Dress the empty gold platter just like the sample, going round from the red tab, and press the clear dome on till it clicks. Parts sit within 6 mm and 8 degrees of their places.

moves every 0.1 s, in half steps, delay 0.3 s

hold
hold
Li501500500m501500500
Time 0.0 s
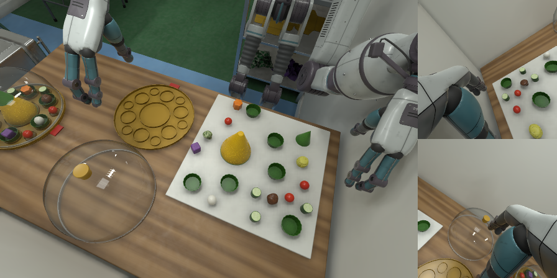C560 R445587338500600499466499406119t521486652i530630654m506630655e412575463 L588610303500600499534501594119t521513652i530370654m506370654e603643398

Li503500500m502500500
Lm503500500
Li502499500
hold
Li501500500
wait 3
Ri501500500m501500500
Ri503500500m502500500
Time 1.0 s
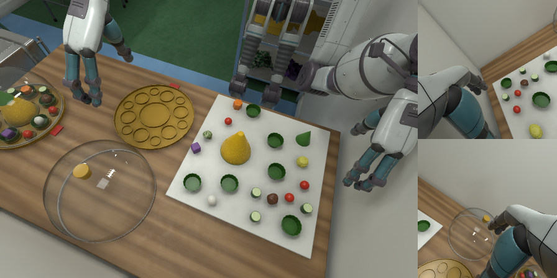C560 R445587338500600499466499406119t521486652i530630654m506630655e412575463 L588610303500600499534501594119t521514652i534370654m509370654e603643398

Rm503500500
Ri502501500
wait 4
B500499500
B500496500
B499492500
B498488500
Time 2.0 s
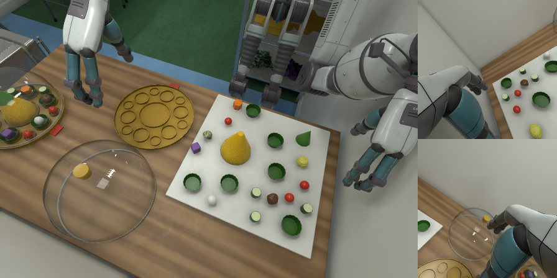C560 R445587338500600499466499406119t521486652i533630654m509630655e412575463 L588610303500600499534501594119t521514652i534370654m509370654e603643398

B498484500
B498480500
B498476500
B497472500
B497469500
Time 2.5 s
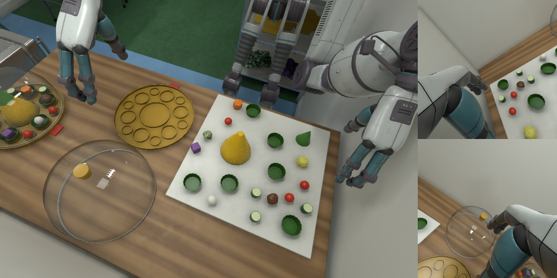C560 R440587341500600499466499406119t521486652i533630654m509630655e409575465 L583610305500600499534501594119t521514652i534370654m509370654e599643400

B496467499
B496465499
B496463500
B496461500
B496459500
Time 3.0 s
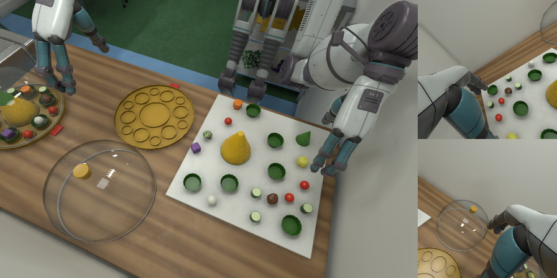C560 R427587347500600500466499406119t521486652i533630654m509630655e396575471 L569610312500600499534501594119t521514652i534370654m509370654e586643406

B496458499
B496458500
B495458500
B495458500
B495459500
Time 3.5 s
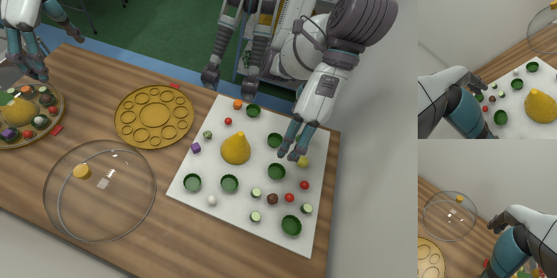C560 R408587356500600499466499406119t521486652i533630654m509630655e378575480 L551610320500600499534501594119t521514652i534370654m509370654e568643414

B496461500
B496462500
B497464499
B497466499
B497470500
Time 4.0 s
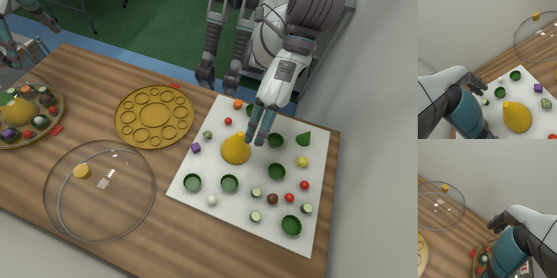C560 R390587365500600499466499406119t521486652i533630654m509630655e359575489 L532610330500600499534501594119t521514652i534370654m509370654e550643423

B497473500
B497476500
B497479500
B498483500
B499487500
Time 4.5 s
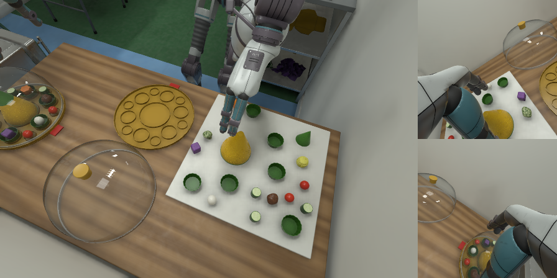C560 R375587372500600499466499406119t521486652i533630654m509630655e345575496 L518610336500600499535501594119t521514652i534370654m509370654e535643430

B499492500
B500496500
hold
hold
hold
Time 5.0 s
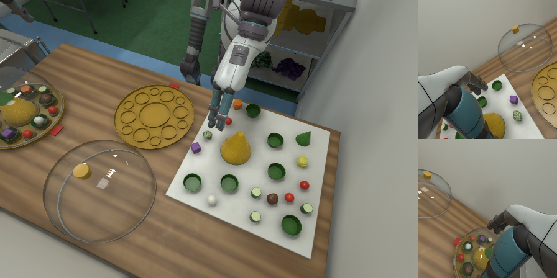C560 R369587375500600499466499406119t521486652i533630654m509630655e337575500 L512610339500600499535501594119t521514652i534370654m509370654e528643434

hold
R502500499i500497501m500499500 Li500503501m500501500e512502500
R506502494t500504501i500493501m500496500 L501502502t500496501i500507501m500504500e525504499
R514502489t500507501i500490501m500493500 L504508502500502500500t500493501i500510501m500507500e533506501
R522504482t500509501i501490500m500490500 L503512505500504500500t500491501i500510500m500510500e534508505
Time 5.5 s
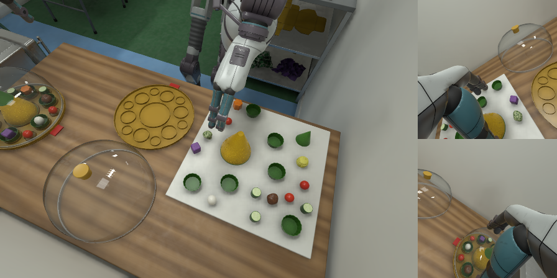C560 R369587375500600499466499406119t521486652i533630654m509630655e337575500 L512610339500600499535501594119t521514652i534370654m509370654e527643434

R529504475500498500500t500510500i501491500m500490500 L504514507500506500500t500490500i500510500m500510500e536510509
R535506469t500510500i500491500m500489500 L504516510500508500500t500490500i500510500m500511500e537510510
R540508466500498500500t500510500i500490500m500490500 L506520510501508502500t500490500i500510500m500510500e539512514
R546508460500498500500t500510500i500490500m500489500 L507524512501510502500t500490500i500510500m500511500e544512518
R550508460500496500500t500511500i500490500m500489500 L508530514501510502500t500489500i500510500m500511500e557514521
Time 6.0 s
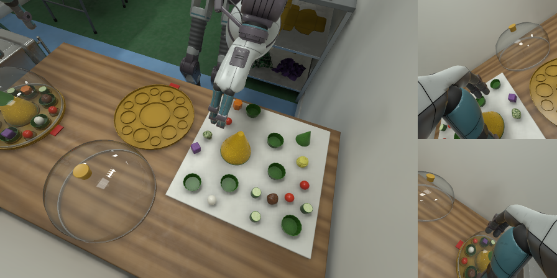C560 R374588371500600500466500406097t522499653i534614655m509617654e339576495 L512613340501600499537501593096t522501653i534387655m509383654e535644434

R550508460t500511500i500490500m500489500 L508530516500512500500t500489500i500510500m500511500e569512521
R548508459t500511500i500489500m500490500 L509534518500514500500t500489500i500511500m500510500e578512525
R549508458498498501500t500510500i500495500m500495500 L509534518499514503500t500490500i500505500m500510500e577510526
R549510458t500502500i500496500m500495500 L509538518499514503500t500491500i500505500m500505500e558510530
R549510458500496500500t500502500m500496500 L510538517501514502500t500498500i500504500m500505500
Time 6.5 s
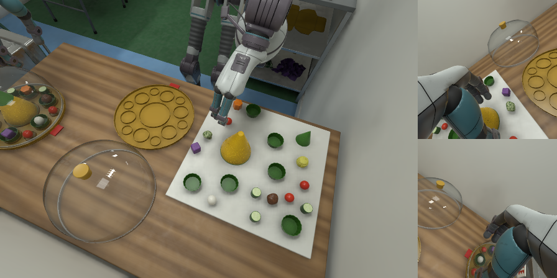C560 R386590361500600500468500405063t522515653i534598655m509600655e344579483 L514619344501600499546500589062t522485653i534403655m509400655e548647439

R548508459i500498500m500499500 L510534517501514502500t500497500m500504500
R548508459t500509499i500495499m500497499 L508534516501512502500t500501500m500501500
R549508461498498501500t500502500i500500499m500499500 L507532515501512502500t500494499i500504499m500502499
R550508460i500502500 L507532515500510500500t500499500i500500499m500501500
R548510459498496501500 L507528512500508500500t500499500i500501500
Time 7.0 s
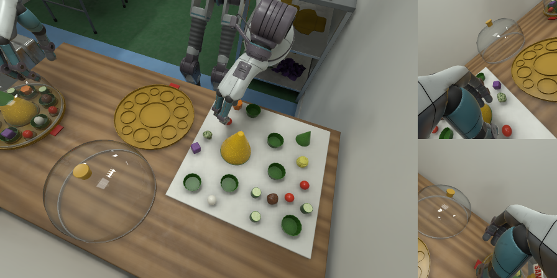C560 R398592351500600500470500405050t522522653i534592655m509593654e351581471 L516628348500600499556501583045t522476653i534411655m509410654e561650445

R546508460 L506526510500508500500t500495500i500502500m500503500
R542508465e534508463 L504522507t500499500i500499500m500501500
R540506466500498500500 L502522508501506502500i500498500m500499500
R534506472 L502520503
R529504475 L503518501500502500500
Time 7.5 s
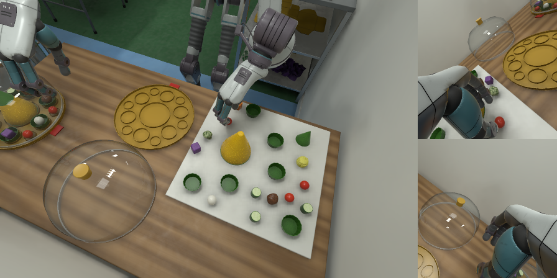C560 R409594341500600500472500404048t521524653i534592655m509592654e359581459 L518635351500600499563501578038t522471653i534414654m509413654e565652452

R525506480 L500516500
R520504483497498499500 L499512503
R513502487 L498508501
R509500492 L500506500
R505500497500500500500 L500504500
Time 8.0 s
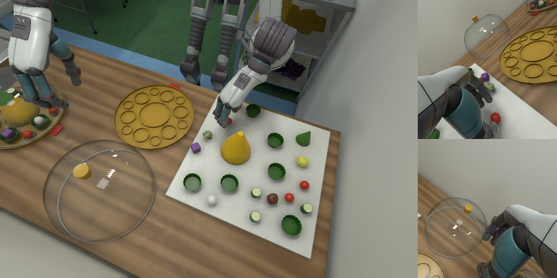C560 R417596334500600500473500404048t521524653i534592655m509592654e366582452 L518640352500600499564500577041t522473653i534411654m509411654e566652455

hold
R500500500
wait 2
L502516499t500497500i500503500m500503500
L502530499t500495500i500504500m500505500
L502536499i500504500
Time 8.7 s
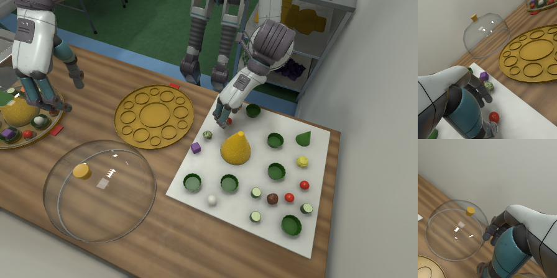C560 R419596333500600499474499403048t521524653i534592655m509592654e367582450 L518641352500600499564501577041t522473653i534411654m509411654e566653456

L502526499t500496500i500504500m500505500e496506516
L500516500t500497500i500504500m500505500
L500506500t500497500i500504500m500505500
L500502500t500497500i500504500m500505500
Lt500496500i500504500m500505500
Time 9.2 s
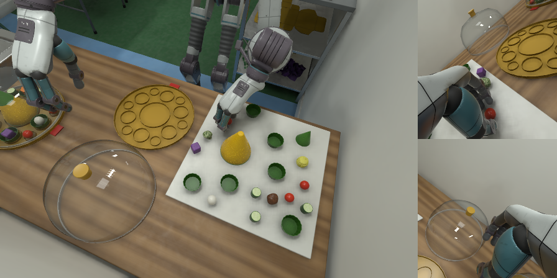C560 R419596333500600499474499403048t521524653i534592655m509592654e367582450 L518647352500600500564500577029t522467653i534417654m509418654e567654460

L500502500t500496500i500504500m500505500
Lt499496500i500504500m500505500
Lt500499500i499500500m500500499
Lt500495498i500501499m500501498
Lt501491497i500503499m500503498
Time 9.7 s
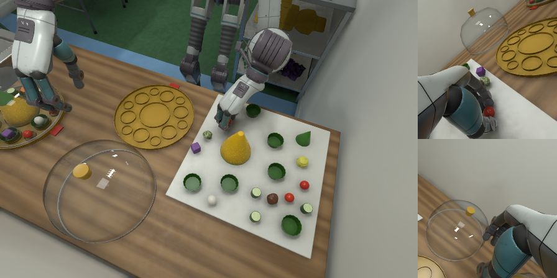C560 R419596333500600499474499403048t521524653i534592655m509592654e367582450 L518648352500600499564501577019t522463653i534423655m509425655e566654460

L500494500i500504499
L498480501m500504499
L484462508500502500500m500505499
L457450522500504500500i499504499
L428452535500506500500e503492475
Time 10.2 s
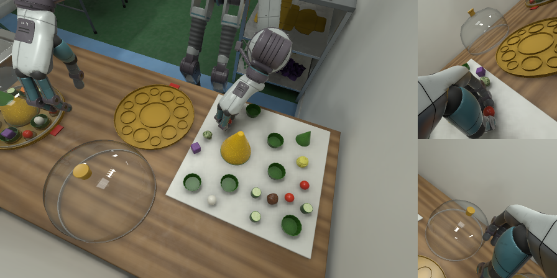C560 R419596333500600499474499403048t521524653i534592655m509592654e367582450 L518647352500600499564501577017t522461653i534423654m509425654e566654460

L406462546500508500500e499494479
L397476551500508500500e486498485
L392484554501508502500e489496486
L392490554501508502500e486496485
L394494553501510502500e474498488
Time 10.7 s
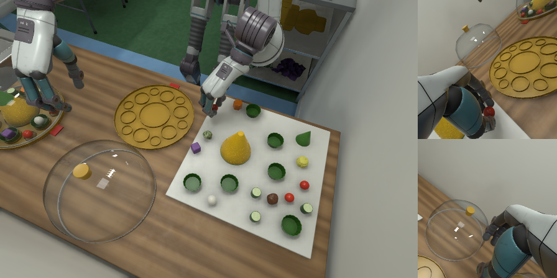C560 R419596333500600499474499403048t521524653i534592655m509592654e367582450 L503637359500600499568501574017t522462653i534423654m509425655e566652455

L391500555501510502500e478498483
L391500555500508500500e475496482
L392504554500508500500e481492476
L392512554501510502500e478494479
L404522549501508502500e475498490
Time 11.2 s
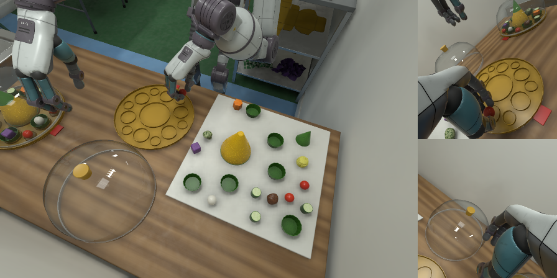C560 R419596333500600499474499403048t521524653i534592655m509592654e367582450 L476635373500600499573500569017t522462653i534423654m509425655e560652452

L416534542502508503500e488498491
L441540529e509496492
L470542516e519498500
R502500499 L490532506
hold
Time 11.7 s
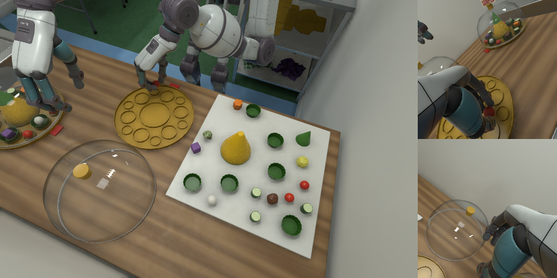C560 R419596333500600499474499403048t521524653i534592655m509592654e367582450 L452640386501600499577500564017t522462653i534423654m509425655e555651447

hold
hold
L502502499
hold
hold
hold
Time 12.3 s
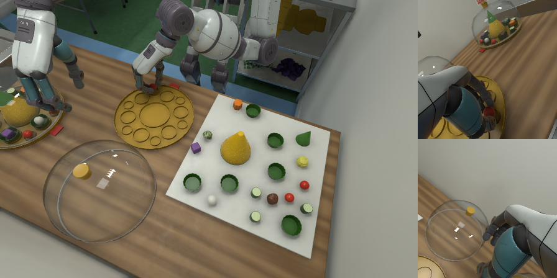C560 R419596332500600499474499403048t521524653i534592655m509592654e367582450 L450645387500600500577501563017t522462653i534423654m509425655e557651448

L502500499
hold
hold
hold
L500506500t500496499i500502499m500502499
L498514501t499500500i500501500m500501500
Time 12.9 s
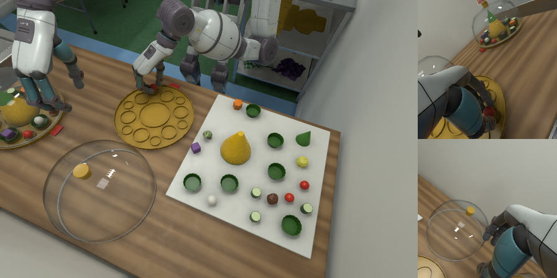C560 R419596332500600499474499403048t521524653i534592655m509592654e367582450 L450645387499600500577501563017t522462653i534423654m509425655e558651448

L498516501t500501500i500499500m500499500
L499514498
Lt500501500i500498500m500499500
L500504500i500498500m500498500
Lt500504500i500496500m500495500
Lm500495500
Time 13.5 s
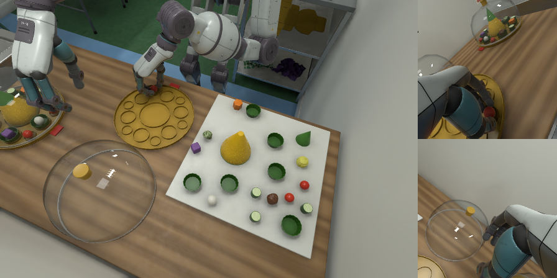C560 R419596332500600499474499403048t521524653i534592655m509592654e367582450 L450648387499600500577501563020t522463653i534422654m509424655e558651449

Lt500502500m500495500
Lt500499500
Lt500499500i500499500m500497500
Lm500499500
Lt500501500
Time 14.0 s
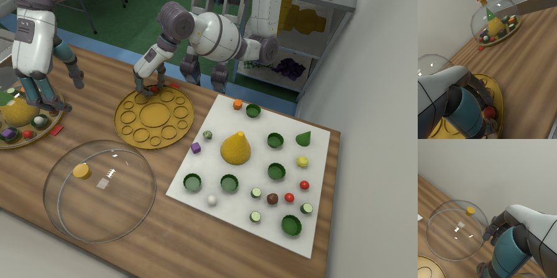C560 R419596332500600499474499403048t521524653i534592655m509592654e367582450 L450648387499600500577501563028t522467653i534418654m509419654e558651449

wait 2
L500488500t500504500i500496500m500496500
L502472496t500508500i500493500m500493500
L513456478499498498500
L526450454499496498500
L539454425500494500500
L544466407500492500500
